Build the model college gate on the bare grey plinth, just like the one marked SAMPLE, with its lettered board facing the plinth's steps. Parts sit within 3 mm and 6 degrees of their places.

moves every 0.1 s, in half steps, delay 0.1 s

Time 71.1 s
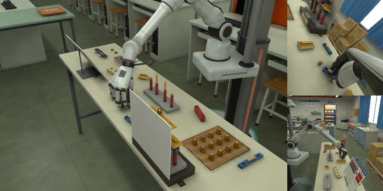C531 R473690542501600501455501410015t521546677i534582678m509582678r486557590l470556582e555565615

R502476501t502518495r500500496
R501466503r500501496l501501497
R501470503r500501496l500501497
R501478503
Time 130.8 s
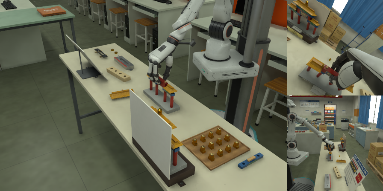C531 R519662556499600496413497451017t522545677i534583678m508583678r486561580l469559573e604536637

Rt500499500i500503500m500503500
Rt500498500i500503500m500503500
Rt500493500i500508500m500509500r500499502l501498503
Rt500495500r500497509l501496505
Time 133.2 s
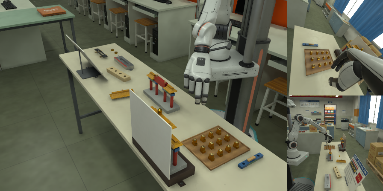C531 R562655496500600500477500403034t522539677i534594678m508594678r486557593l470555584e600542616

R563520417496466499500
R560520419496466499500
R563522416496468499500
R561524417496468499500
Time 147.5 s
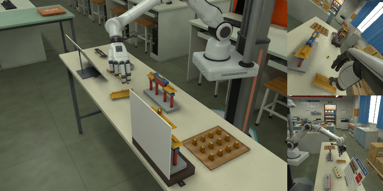C531 R470667568502600494521494403033t522539677i534594678m509594678r486557594l469556585e548566629

R487538506499490502500
R497530503
R501516503
R501504503
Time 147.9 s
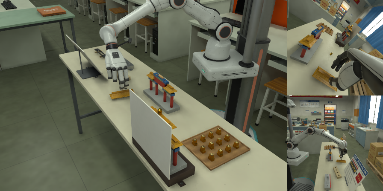C531 R466676569502600493531493405033t522539677i534594678m509594678r486557594l469556585e542574628

hold
R502498501
hold
hold
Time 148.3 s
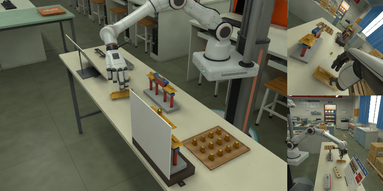C531 R466677569502600494530493405033t522539677i534594678m509594678r486557594l469556585e542574628

R501512503
R501526503
R501532503
R502526501
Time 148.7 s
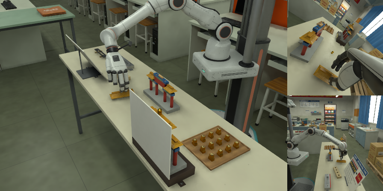C531 R466681569502600494530493405033t522539677i534594678m509594678r486557594l469556585e541576628

R504522501
R502516501500500500500
R501506503
hold
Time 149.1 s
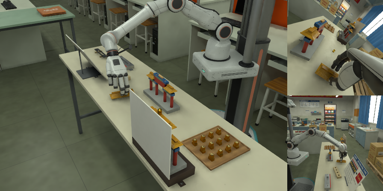C531 R466685569502600494530493405033t522539677i534594678m509594678r486557594l469556585e540578627

hold
hold
Rt500504500i500496500m500497500
Rt500506500i500494500m500495500
Rt500506500i500494500m500495500
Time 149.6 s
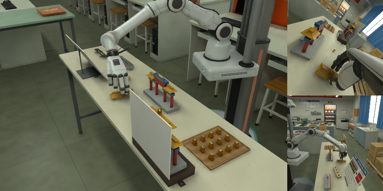C531 R466685569502600494530493405029t522541677i534592678m509592678r486557594l469556585e540578627

Rt500505500i500494500m500495500
Rt500505500i500494500m500495500
Rt499505500i500494500m500495500
Rt499502500i500494500m500495500
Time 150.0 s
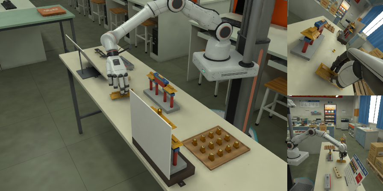C531 R466685569502600494530493405015t522548677i534583678m509585678r486557594l469556585e540578627

Rt500499500i500494500m500495500
Ri499499500m500495500
Ri499500499m500495500
Rt500504499i499497499m500499499
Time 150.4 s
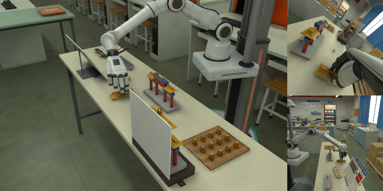C531 R466685569502600494530493405011t521547677i534579679m509580678r486557594l469556585e540578627

Rt501510497i500494498m500498498r500500498l501500499
Rt501515496i499492498m500496497r500500496l501500496
Rt501517495i498491497m499493497r500500496
Rr500500496l501501496
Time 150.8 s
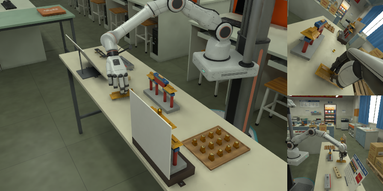C531 R466685569502600494530493405007t521550677i534578678m509579678r486557591l470556582e540578627

R502488501r500500496l501501496
R500478500t502516495r500501496
R499470502r500501496l500501497
R501470503r500501496l500501497
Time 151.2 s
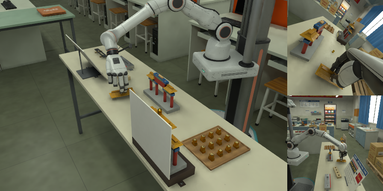C531 R466682569502600494530493405007t521550677i534577678m508579678r486558586l470557577e540577627

R503474503
R502480501r499501497l500501497
hold
R502496501r499502498l500501498
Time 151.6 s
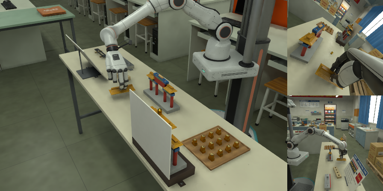C531 R466678569502600494530493405007t521550677i534577678m508579678r486558582l469558574e542575628

hold
hold
R504476501500502500500i498491497r500502499
R506454500500504500500
R518432495502514501500
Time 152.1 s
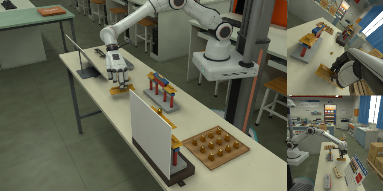C531 R466676569502600494530493405007t521550677i533577678m508579678r486560580l469559573e542574628

R532424492504524501500
R542422488505530504500
R547432486505534504500
R547442484506536502500
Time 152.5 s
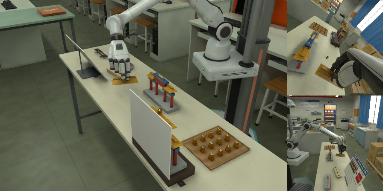C531 R472661567500600496514496401007t521550677i533577678m508579678r486561580l469559572e554560629

R547448484506536500500
R547452484506536500500
R549454485508536502500
R547458486508534502500
